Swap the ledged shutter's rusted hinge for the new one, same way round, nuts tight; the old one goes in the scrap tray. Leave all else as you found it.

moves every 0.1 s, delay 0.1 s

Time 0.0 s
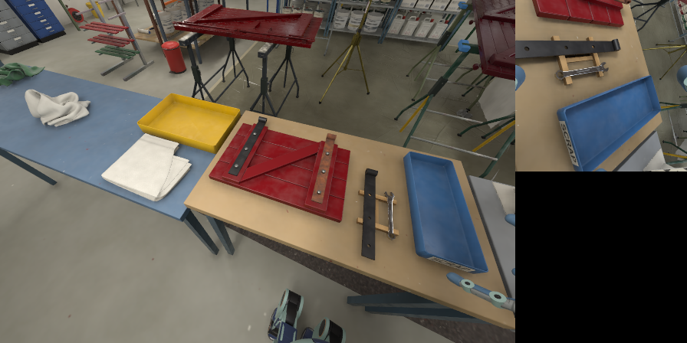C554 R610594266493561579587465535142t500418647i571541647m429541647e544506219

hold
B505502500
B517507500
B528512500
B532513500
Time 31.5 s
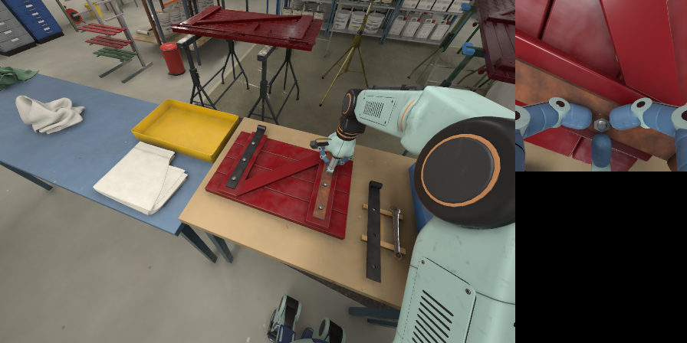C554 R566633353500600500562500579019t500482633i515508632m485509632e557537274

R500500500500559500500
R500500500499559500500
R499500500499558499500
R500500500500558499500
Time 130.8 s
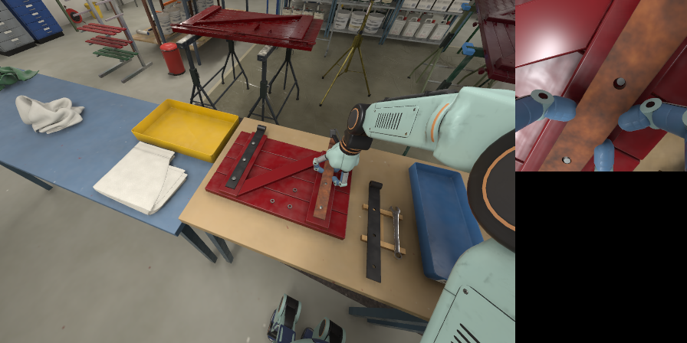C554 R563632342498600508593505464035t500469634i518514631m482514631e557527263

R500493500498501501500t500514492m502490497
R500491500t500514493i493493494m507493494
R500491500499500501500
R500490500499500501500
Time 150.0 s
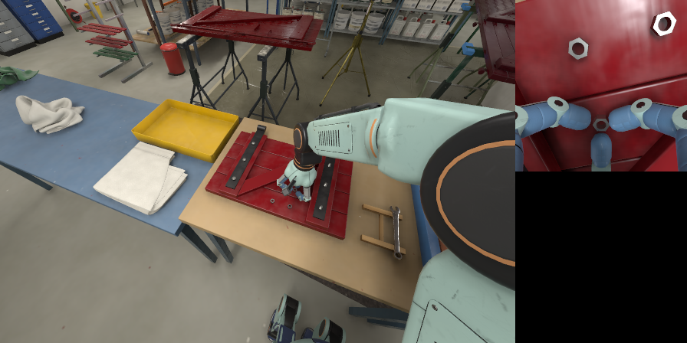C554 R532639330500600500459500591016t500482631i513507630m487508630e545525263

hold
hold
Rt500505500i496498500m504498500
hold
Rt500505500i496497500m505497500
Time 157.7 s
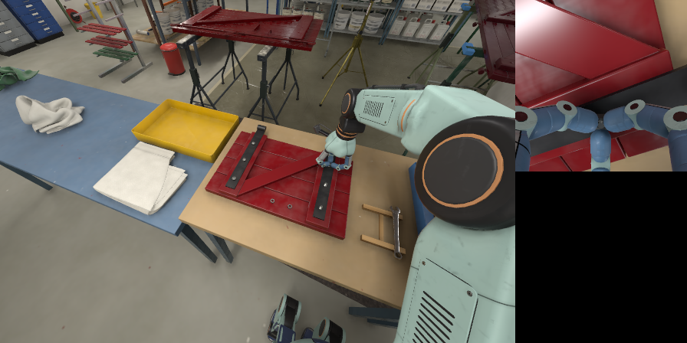C554 R566632353501600501599499515008t500488632i510505632m490505632e557536274

R499503499499557500500
R499503499500556500500
R499503499500557499500
R499503500500556499500
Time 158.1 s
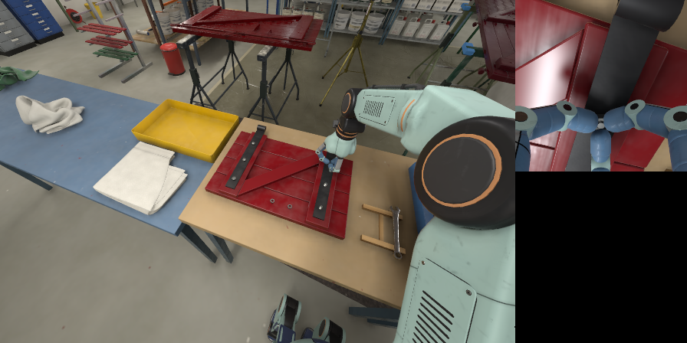C554 R565632353500600501576500435008t500488632i511505632m490506632e557536274

R499503500500552500500
R499503500500533500500
R499503500499512500500
hold
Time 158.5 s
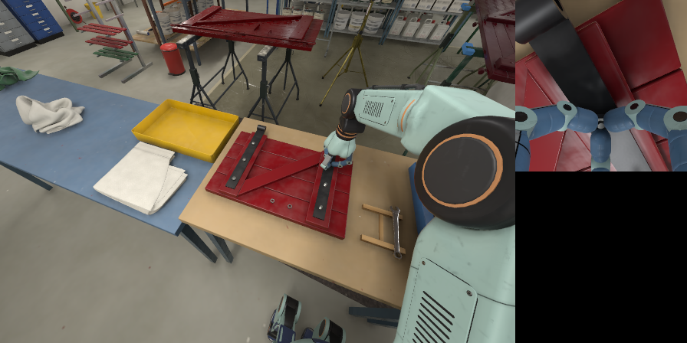C554 R565632353501600501516501401008t500488632i511505632m490505632e557536274

hold
R500500500500500500500
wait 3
R499502500500499500500t500506495i492494494m507495495
R499503500500495500500t500503498i497498498m503498498
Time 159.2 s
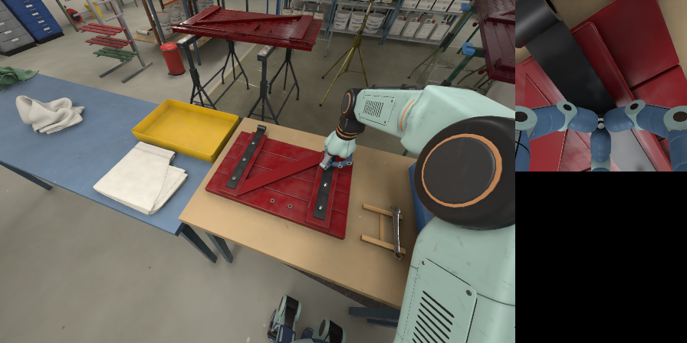C554 R566632353501600500514500401008t500488632i510505632m490505632e557536274

R499503500500483500500t500499500i501500500m499500500
R499503500500469500500t500497500i502502500m497502500
R499502500499455500500t500495500i504502500m496503500
R499502500499445501500
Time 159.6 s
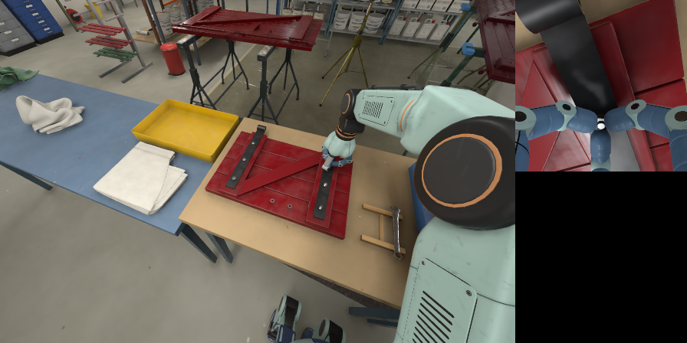C554 R565632353501600501546500411011t500486632i512507632m488506632e557536274

R500501500500441501500
R500500500500441500500i501500500
R500500500500442500500i501501500
R500500500500441501500t500500501m499500501
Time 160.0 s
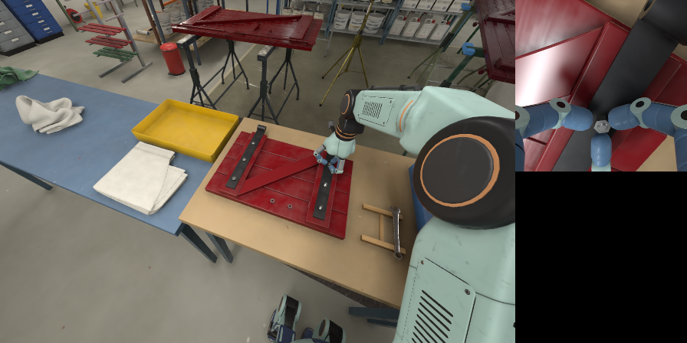C554 R565633353501600500598499480017t500483631i515508632m486508632e557537274

R501500500500441501500
R501500500500442500500t500500501
R500500500500441500500
R500500500500441501500t500499500
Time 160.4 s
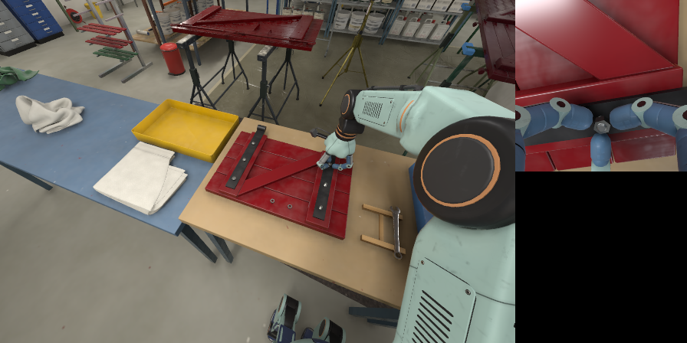C554 R565633353501600500577499564019t500483633i515508632m485508632e557536274

R500500500500441501500i500500501
R500500501500442500500
R500500501500440500500
R500500500500441500500
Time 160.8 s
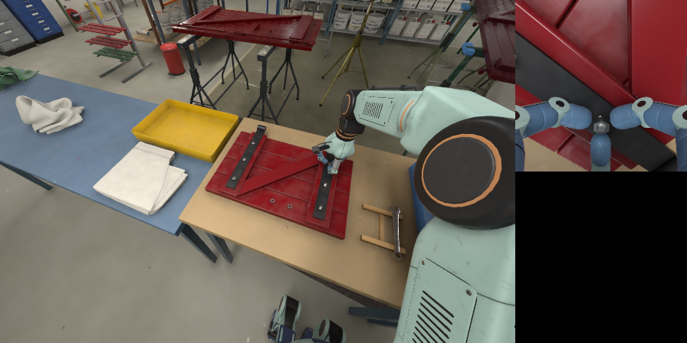C554 R565633353501600501498499600019t500482633i515509633m485508632e557537274

R500500500500441500500
R500500500499441500500
R500500500499442500500
R500500500500441501500
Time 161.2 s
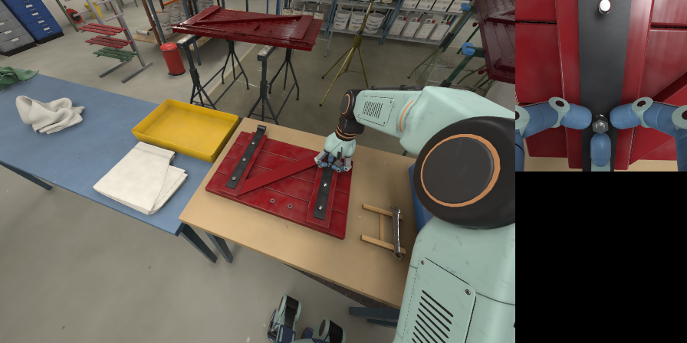C554 R565633353501600500420500561019t500482633i515509633m485508632e557537274

R500500499500441501500
R500500499500441500500
R500500500500441500500
R500500500500445500500
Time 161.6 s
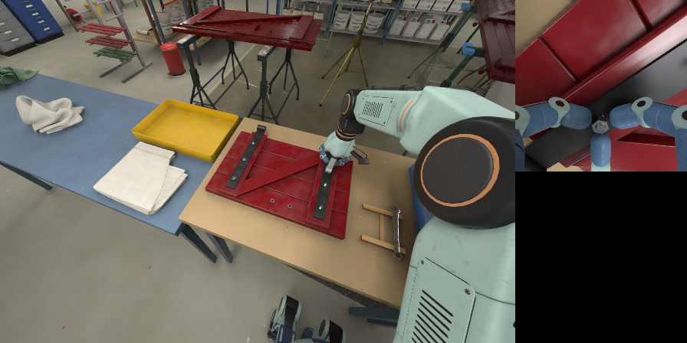C554 R565633353500600500401500486019t500482633i515509633m485508632e557537274

R500500500500467500500
R500500500500488500500
hold
hold
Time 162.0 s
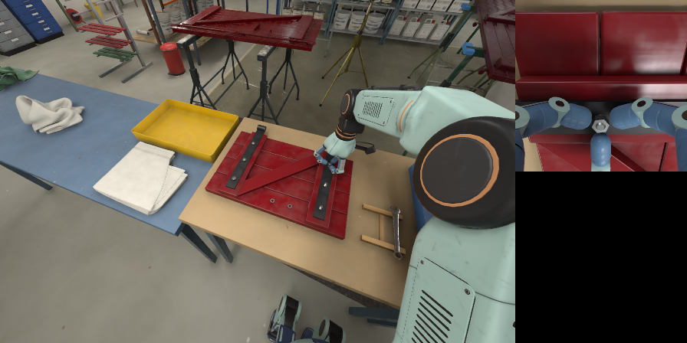C554 R565633353501600500421501438019t500482633i515509633m485508632e557537274

R500500500500501500500t500505500i495498500m504498500
R500500500500504500500
R500500500500516500500t500505500i495497499m504498500
R500500500500528500500t500502500i495497499m504498500
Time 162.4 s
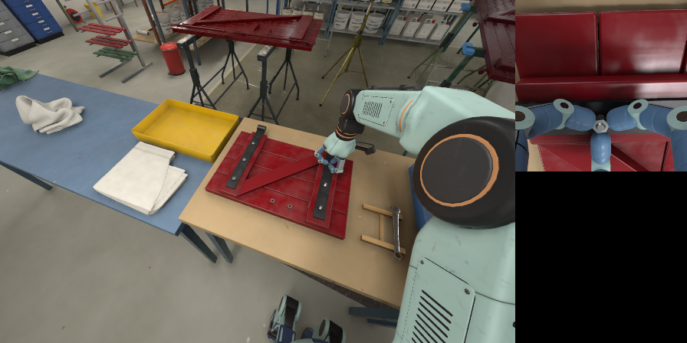C554 R565633353501600500415501448011t500486633i512507633m488507633e557537274

R500500500500540500500t500501499i497499498m502499499
R500500500500550500500t500504497i494497495m506497495
R500501500500554499500t500507495i490494492m509494492
R500500500500555499500t500507495i490494492m510494492
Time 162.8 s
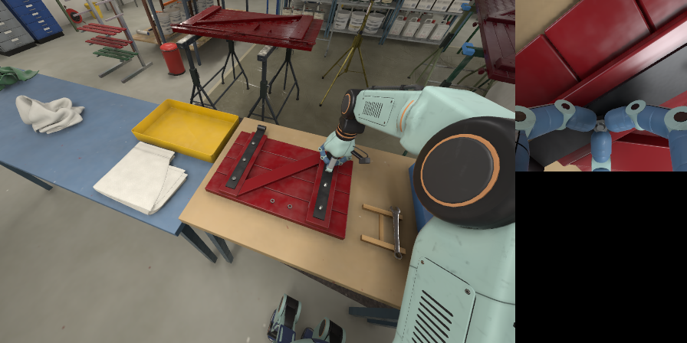C554 R565633353501600500401501515009t500487632i510506632m489506632e557537274

R500500500500555500500
R500500500500555500500
R500500500500555500500
R500500500500554500500
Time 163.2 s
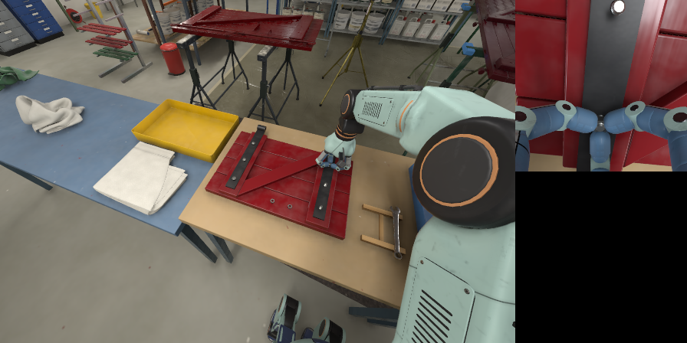C554 R565633353501600500437500578008t500487632i509506632m489505632e557537274

R500500499500554500500
R500500499500555499500
R500500499500555499500
R500500499500554500500
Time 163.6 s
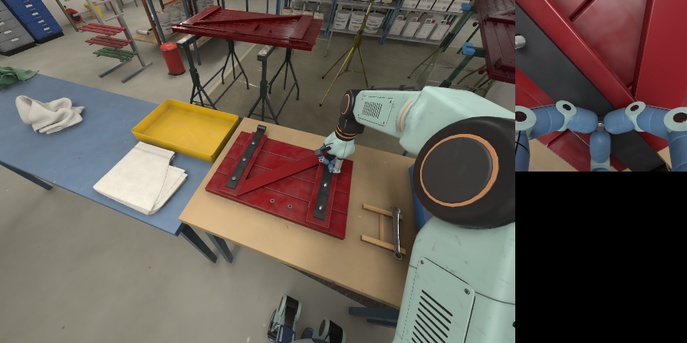C554 R565633353501600500524500597008t500488631i509507632m489505632e557537274

R500500499500554500500
R499500499500554500500
R499500499500555500500
R499500499500555499500
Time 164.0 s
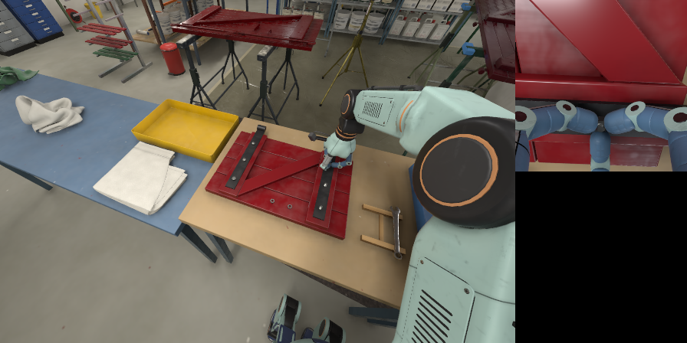C554 R565633353500600500582500557008t500488631i509507632m489506632e557537274

R499500499500555499500
R499500499500554500500
R499500499500555500500
R499500499500554499500
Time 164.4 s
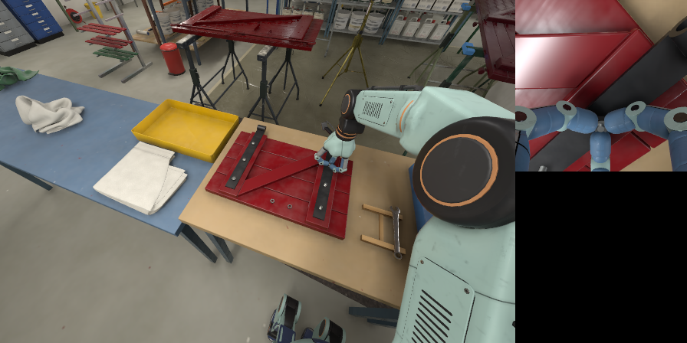C554 R565633353500600500597500476008t500488631i510507632m489506632e557537274

R498500499500554499500i492493493m511495492
R498500499500554500500
R499500500500554500500
R499500500500551499500
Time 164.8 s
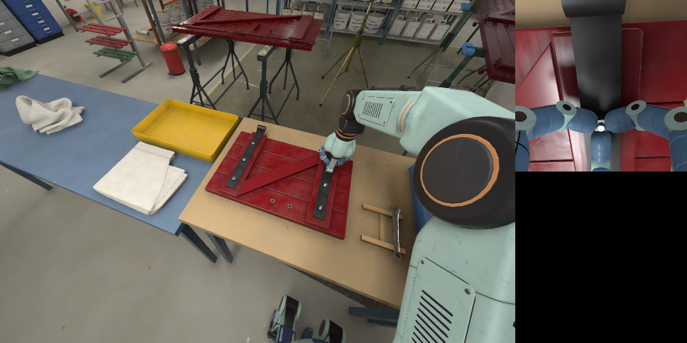C554 R565633353500600500548500412008t500488631i510506632m490505632e557537274

R499500500500530499500
R499500500500511500500
hold
hold
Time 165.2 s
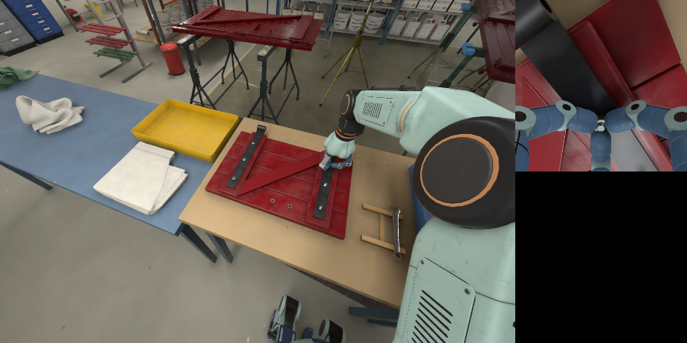C554 R565633353500600500511500401008t500488631i510506632m490505632e557537274

R499500500500498500500t500504498i493494495m507497495
R499500500500495500500t500501499i497498498m503499498
R499500500500483500500t500499500i501500500m499501500
R499500500500468500500t500497500i503502500m497502500
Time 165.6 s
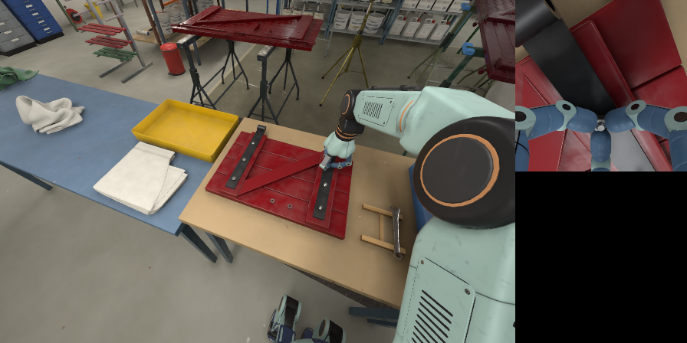C554 R565633353500600500523500403009t500487631i511507633m490506632e557537274

R499501500500454500500t500496500i503502500m496502500
R500501500500445500500
R500500500500442501500t500499500
R500499500500442501500i501499499
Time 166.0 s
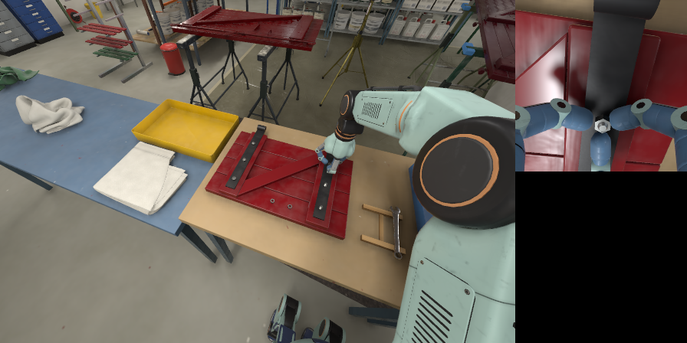C554 R565633353501600500578500438017t500483632i514509633m486507632e557537274

R501500500500440500500
R501500500500441500500i501500500m499501500
R500500501500441501500t500499501m499501501
R500500501500441501500
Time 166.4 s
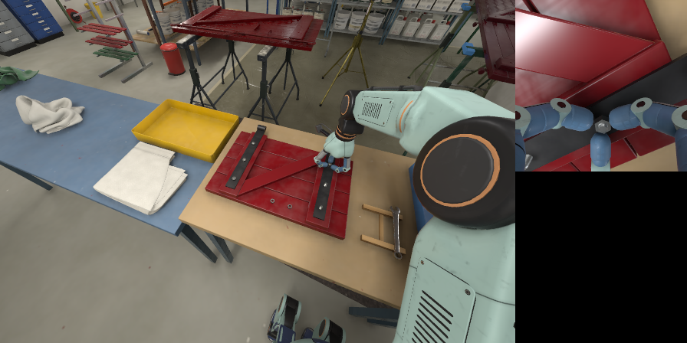C554 R565633353500600500595499533018t500483632i515508632m485508632e557537274

R500500500500440500500
R500500499500442500500
R500500500500441500500
R500500500500442500500
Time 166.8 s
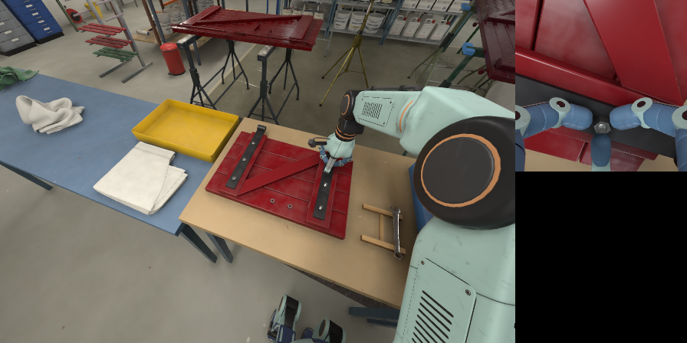C554 R565633353501600501533499595019t500483632i515509632m485508633e557536274

R500500500499441501500
R500500500499442501500
R501500500500442500500
R500500500500441500500
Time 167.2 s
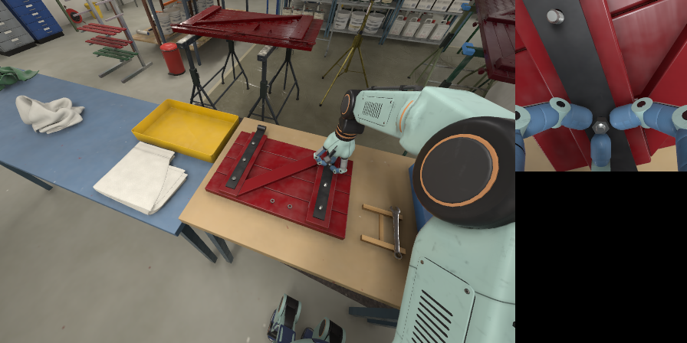C554 R565633353500600500456500590019t500483632i515509632m485508633e557537274

R500500500500441500500
R500500500500442501500
R500500500500440501500
R500500500500442500500
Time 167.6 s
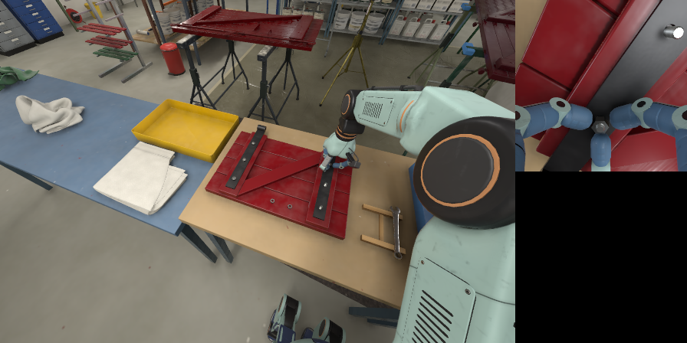C554 R565633353500600500402500521019t500483632i515509632m485508633e557537274

R500500500500442500500
R500500500500445500500
R500500500500467500500
R500500500500488500500
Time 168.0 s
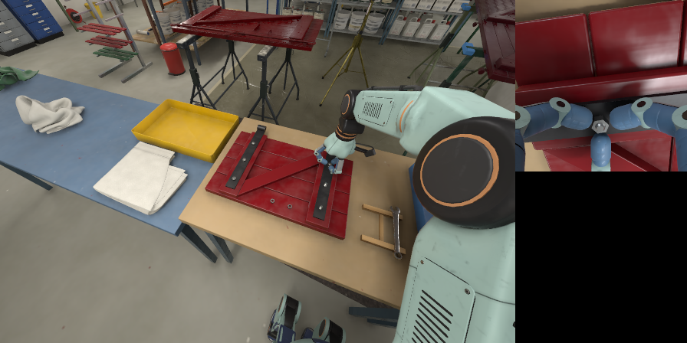C554 R565633353501600500417501444019t500483632i515509632m485508633e557537274

hold
hold
R500500500500501500500t500505500i496498500m504498500
R500500500500505500500
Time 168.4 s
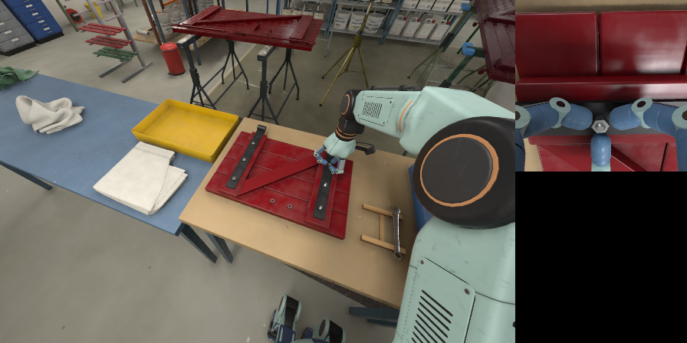C554 R565633353501600500420501440018t500483632i515508632m485508633e557537274

R500500500500517500500t500505500i496498500m505498500
R500500500500531500500t500499500i496498500m505497500
R500501500500545500500t500500499i499500499m501499499
R500501500500555500500t500504497i496497496m504497496
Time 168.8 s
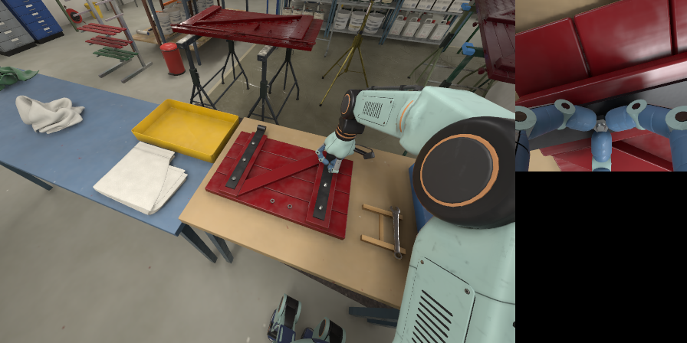C554 R565633353500600500404500471011t500486633i511506633m489507634e557537274

R500501500500557499500t500508496i492495494m508495493
R500500500500559499500t500508495i490494493m510494492
R499500499500559500500
R500500500500559500500
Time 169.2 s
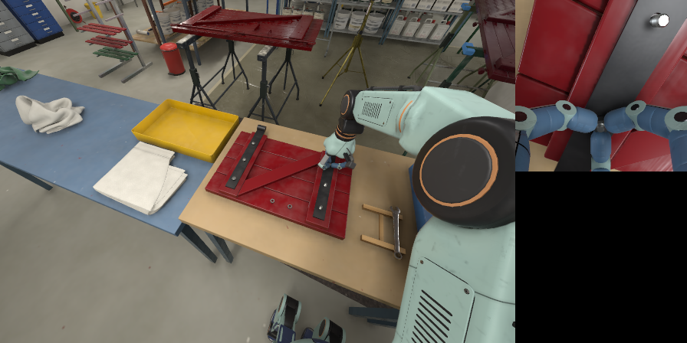C554 R565633353501600500423500564008t500488632i510506631m489505632e557537274

R500500500500559500500
R500500500500559500500i492494494
R500500499500559500500
R499500499500559499500
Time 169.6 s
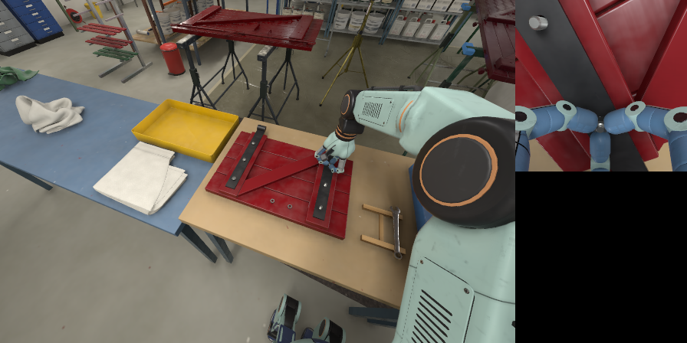C554 R565633353500600500502500600008t500488631i510506631m489506632e557537274

R499500499500559499500
R499500499500559500500
R499500499500558500500
R499500499500558499500
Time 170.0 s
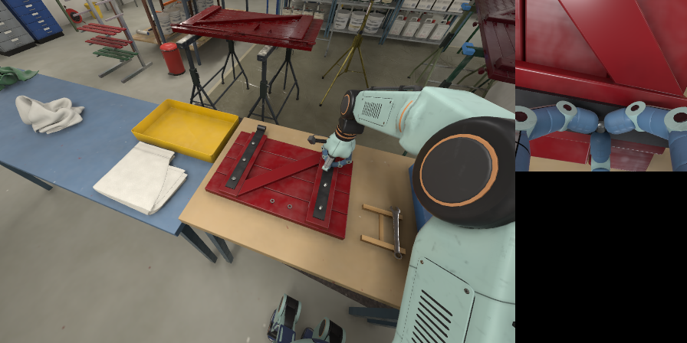C554 R565633353500600500580500560008t500488631i510507632m489506632e557537274

R499500499500559499500
R499500499500558500500
R498500499500559500500
R498501499500559499500
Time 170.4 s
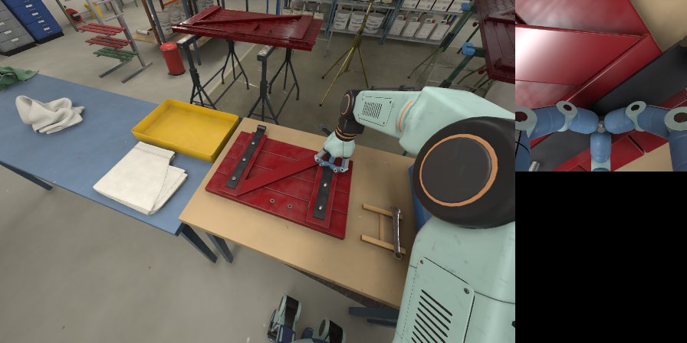C554 R565633353500600500599500486008t500488631i510507632m489506632e557537274

R498501499500558499500
R498501499500558500500t500505497i492492492m510495492
R498501499500559500500
R498501500500555499500
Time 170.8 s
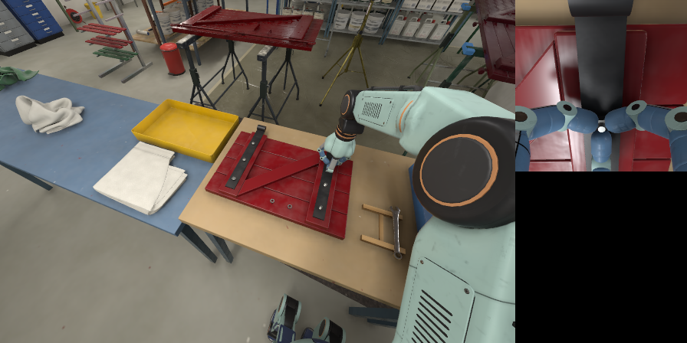C554 R565633353500600500542500409008t500488631i511506632m490506631e557537274

R498501500500535499500
R498500500500512500500
hold
R499501500500500500500
